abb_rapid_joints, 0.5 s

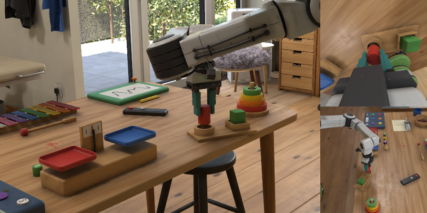R joints -46 72 94 105 -72 -91 -33, 747 -69 87, 0 0 -100, -43 -90 0, 36. Torso joints 312. Camera -252 1137 549, 67 -69 -27, -72 -69 -4
MoveAbsJ [-46.1,71.9,93.5,104.6,-71.5,-91.2,-33.5], vmax, fine, tool0;
g_MoveTo 36.5;
Set_torso [311.9];

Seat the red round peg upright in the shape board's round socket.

MoveAbsJ [-46.1,70.0,95.2,103.0,-69.3,-89.6,-32.6], vmax, fine, tool0;
g_MoveTo 26.6;
